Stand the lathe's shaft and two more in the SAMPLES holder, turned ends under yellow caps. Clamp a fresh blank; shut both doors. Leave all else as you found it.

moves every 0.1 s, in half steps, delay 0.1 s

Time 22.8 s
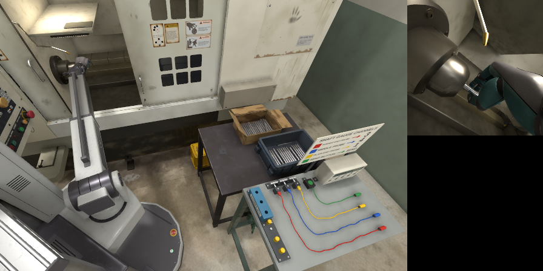C550 R292683554482579559478438575012t515534622i524561623m506559624r492531578l482532570e323662482

hold
Ri500500501
Rt501509497i499501500m500495498r500500498
Rt502518494i499496499m500490497r500499496l501499497
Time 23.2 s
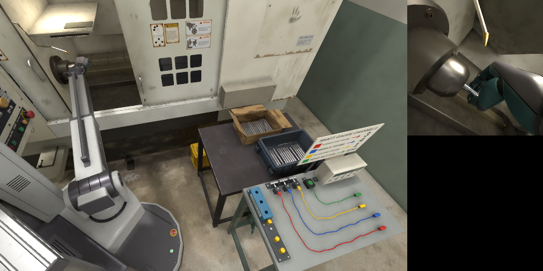C550 R292683554482579559478438575012t515532622i524559622m506559622r492531578l482532570e323662482

Rt503524490i498492498m499487495
Rm499487494r500499496l502499496
R509496502t502522490i499491497m499485493r500499496l502500496
R522496507r500499496l502500496
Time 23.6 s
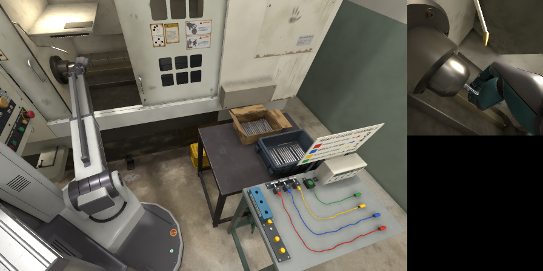C550 R292683554482579559478438575008t515536621i523559622m506558623r492530574l483531566e323662482

R535498509r500499496l501499496
R542498512r500499496l500499496
R542498512
R538498511i498492498r500499496l500500497
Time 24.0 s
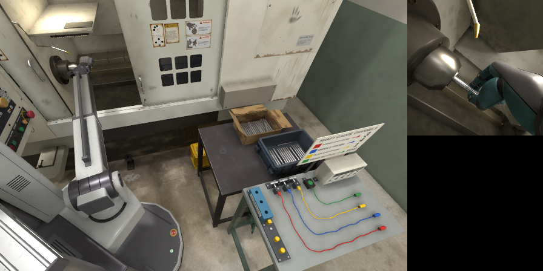C550 R299683556482579559478438575007t516536621i524558622m508558623r492529570l483530561e328662484

R527498508r500499496
hold
R506498500r500500496l501501498
hold
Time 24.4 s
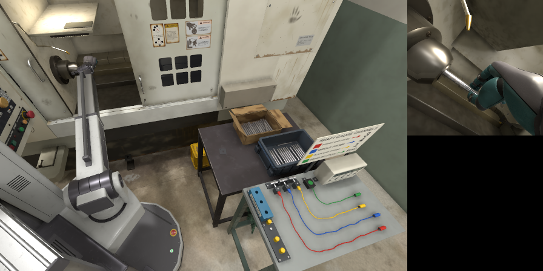C550 R303683557482579559478438575007t516536621i523558622m508558623r492528566l483531558e333662485

hold
Rt501512496i499496499m498492497r500500499l500500501
Rt500501500i501500500m500501500r500500501
Rt500499500i500501500
hold
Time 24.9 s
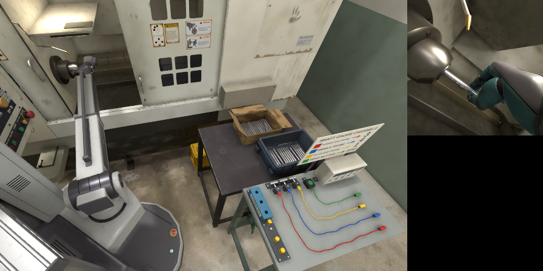C550 R303683557482579559478438575010t516534622i523559622m508559623r492528566l483531557e333662485

Rt500500499i499501500m500501499
Rt500500499i500501500
Rt500496500i500505501m500505500r500500501l500500501
Rt500495500m499506500r499501506l500500506
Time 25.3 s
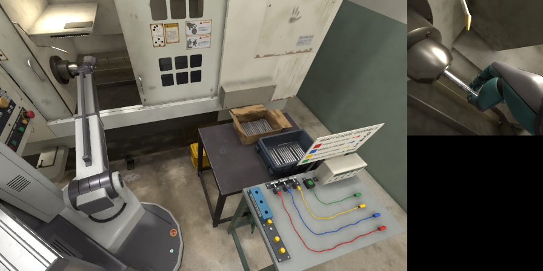C550 R303683557482579559478438575013t516533622i523560622m508560622r492528566l483531557e333662485

Rr499501506l499501506
Rt499499500i500502500m498502500r500500505l499501506
R496500499r500501503l500500503
R482500494r500501503l500500506
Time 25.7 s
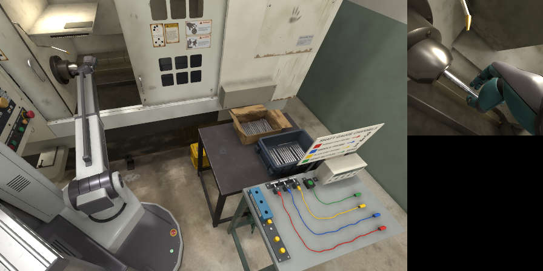C550 R303683557482579559478438575022t515528622i523565623m507565623r492529573l482532564e333662485

R471500491t500501500i501501500r499502505l500501506
R462500489r500501503l500501502
R462500489r500501502l500501502
R466498490l500500502
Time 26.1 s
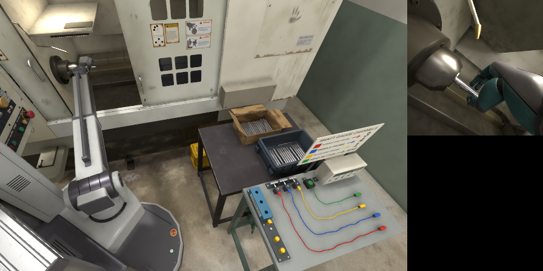C550 R296683555482579559478438575021t515529622i524566623m506565623r491531577l482532568e327662484

R478498493
R491498496
hold
hold
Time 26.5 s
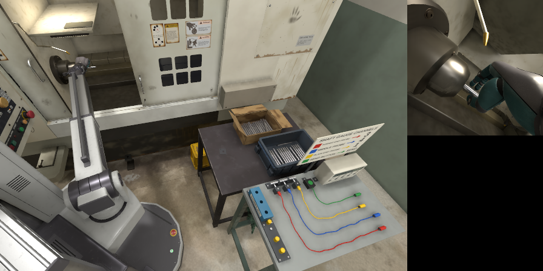C550 R292683554482579559478438575021t515530622i524566623m506565623r491531578l482532570e323662482

hold
Rt500503500i500497500m500497500
Rt500505500i500495500m500495500
Ri500495499
Rt500504500i500495499m500495500
Rt500499500m500495500
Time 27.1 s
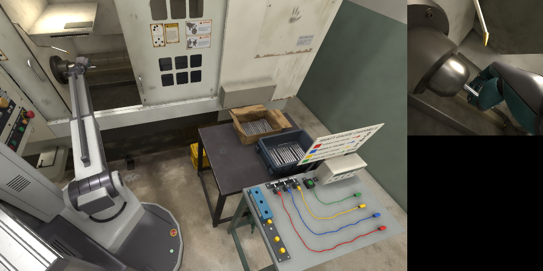C550 R292683554482579559478438575014t515533622i524562623m506561623r492531578l482532570e323662482

Ri500499500m500495500
Rt501506498i499501500m500498499r500500499
Rt502516494i498498499m499495496r500499496l501500498
Rt503524490i498492498m499490494l502499496
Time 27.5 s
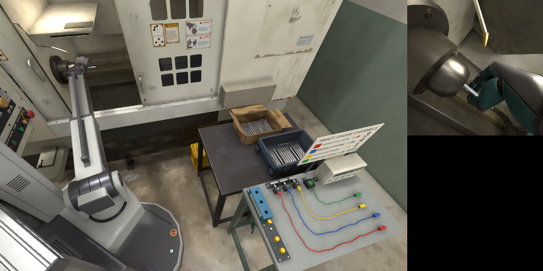C550 R292683554482579559478438575012t515532622i524560622m506559624r492531578l482532570e323662482

Rt503523490m499488494r500499496
R509498504i499491498r500499496l502499496
R525498508r500499496l501499496
R540498512r500499496l501499496
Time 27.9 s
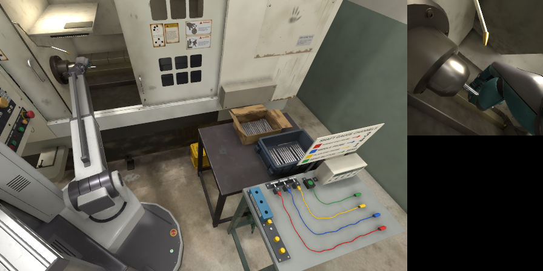C550 R292683554482579559478438575009t515535621i523559622m506559622r492530574l483531566e323662482

R549498514r500499496l501499496
R553498515t502522491r500499496l501500497
R555498515
R551496514r500499496l500501498
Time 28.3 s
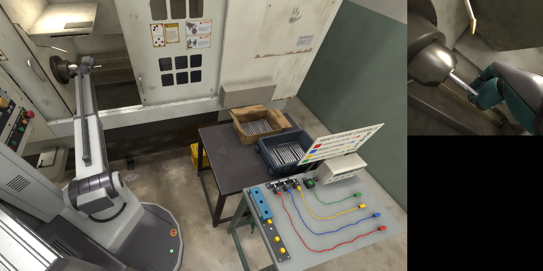C550 R302683557482579559478438575009t515535621i523559622m506559622r492529570l484530561e332662485

R545496513
R531498508r500500496l500501498
hold
hold
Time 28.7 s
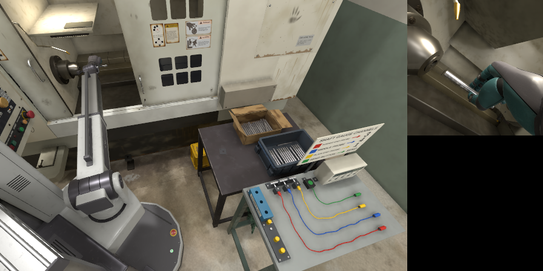C550 R310683560482579559478438575009t515535622i523559622m506559622r492528567l483531558e339662487

R502496499r500500497
hold
R509498494
R520498482
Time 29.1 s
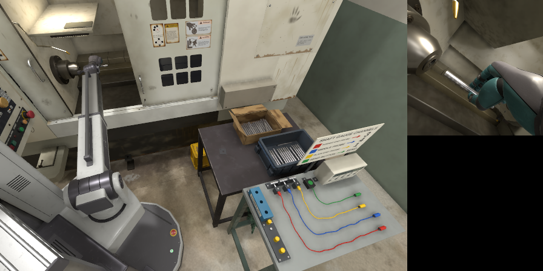C550 R311683560482579559478438575009t515535622i523559622m506559622r492528565l483531557e340662487

R540498465
R561498447496502499500
R577496430491506496500
R589496419486512493500
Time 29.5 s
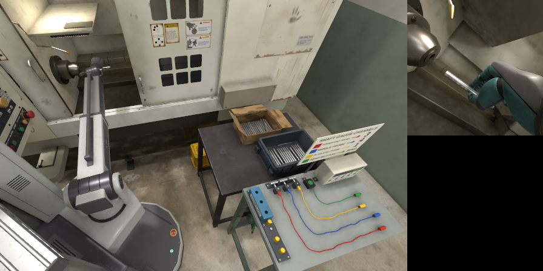C550 R319683553483579559478439576009t515535622i523559622m506559622r492528564l483531557e347662480

R593498414480514493500
R595496411478516493500
R597494411477516491500
R595496411477516491500
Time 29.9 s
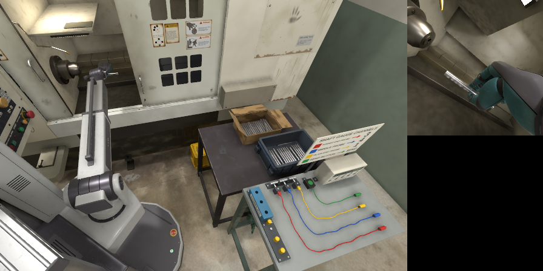C550 R338683534492586549483450585009t515535622i523559622m506559622r492528564l483531557e359656463

R597496413475516492500
R598498415475518492500
R598496415475518492500
R600498416475516490500
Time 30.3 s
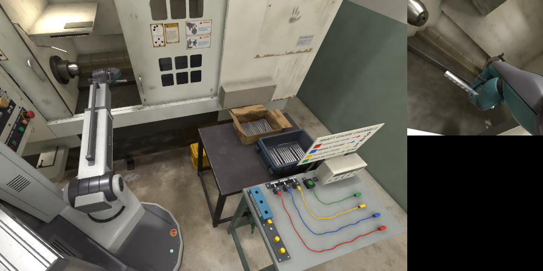C550 R359683515502594535492465593009t515535622i523559622m506559622r492528564l483531557e371649447

R603498418475516490500
R601498420475518490500
R603498420475518490500
R604498421475516490500
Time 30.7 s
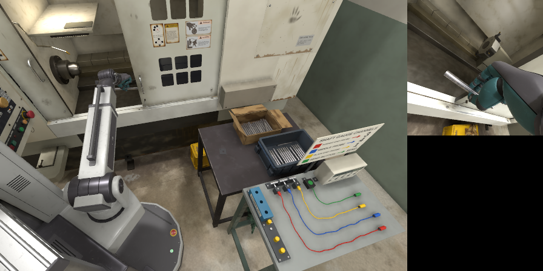C550 R381683496511598518502482598009t515535622i523559622m506559622r492528564l483531557e384644436

R606498423473516491500
R607498425473516491500
R608498424475518490500
R608500424475518490500
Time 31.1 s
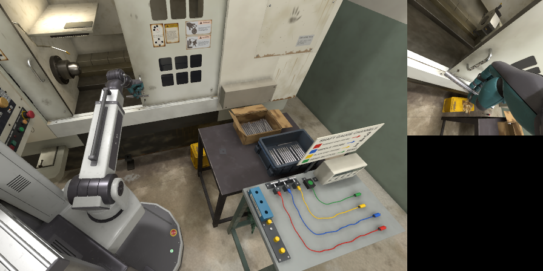C550 R404683478518598498512499599009t515535622i523559622m506559622r492528564l483531557e397640427

R609498426475516490500
R608498429475516490500
R609498426475518490500
R609498426477518490500
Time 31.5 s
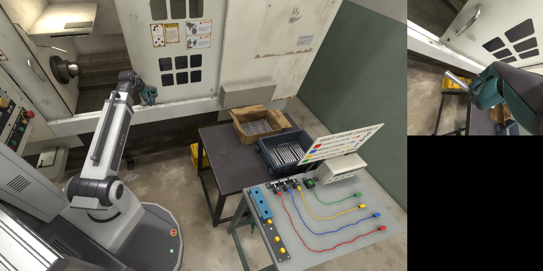C550 R427683462524595479525515596009t515535622i523559622m506559622r492528564l483531557e410638421

R609498426477516490500
R611498426477516490500
R609500426479518489500
R608500422479518489500
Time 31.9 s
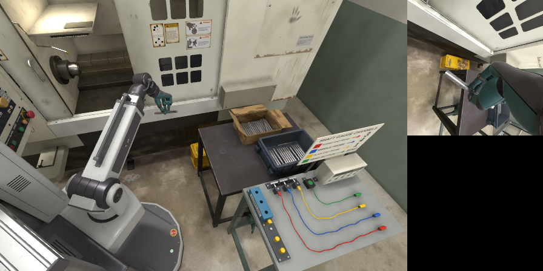C550 R450682445526588461538528588009t515536622i523559622m506559622r492528564l483531557e425637416

R606500423479516489500
R606502421481516490500
R605502419481518490500
R605502417480516489500
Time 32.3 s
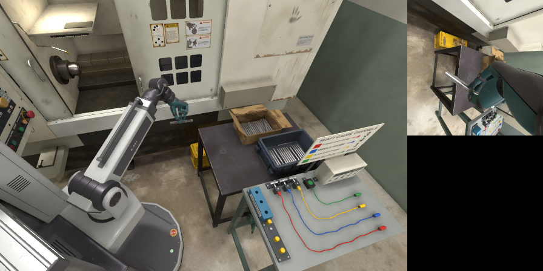C550 R473683427526580446550536578009t515536622i523559622m506559622r492528564l483531557e440639410

R605504417482516486500
R600506416482516486500
R600506414482514486500
R599506412484514486500
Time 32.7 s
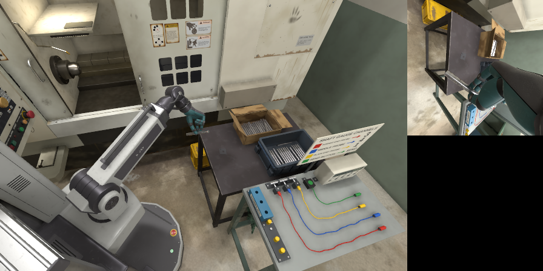C550 R495683409525570433562541566008t515536622i523559622m506559622r492528564l483531557e455642403

R599508410484514486500
R596506409483512484500t501521491
R594506407485510481500
R592508408485508481500
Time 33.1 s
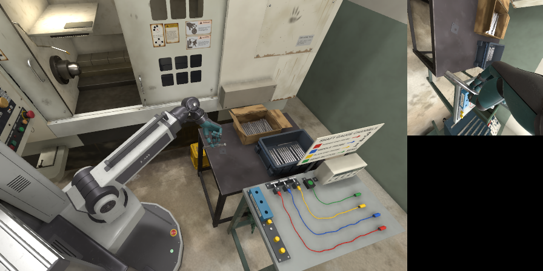C550 R516685389524560423573541555009t515536622i523559622m506559622r492528564l483531557e469647393

R594508407485508481500
R593506406485508481500
R591506406485506481500
R589506407487504481500
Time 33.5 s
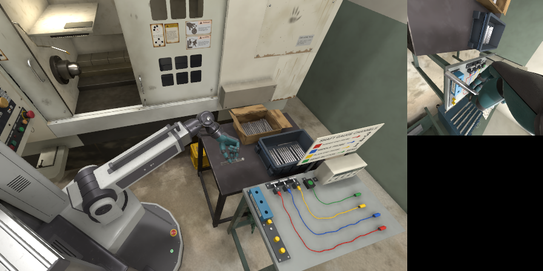C550 R536686368525548416581536546009t515536622i523559622m506559622r492528564l483531557e483653382

R589506407486502479500
R591506404486502479500
R589506405488500478500
R589506405488498478500
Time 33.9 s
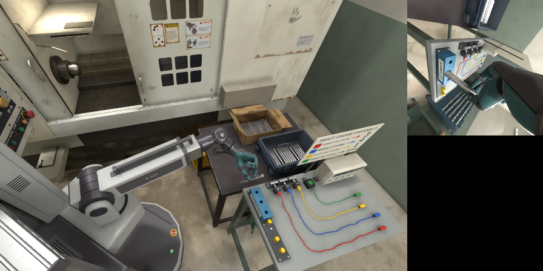C550 R555687347529537411587528540009t515535622i523559622m506559622r492528564l483531557e496660369

R586510408491498480500
R579518415491498482500
R559524439494496485500
R528532472
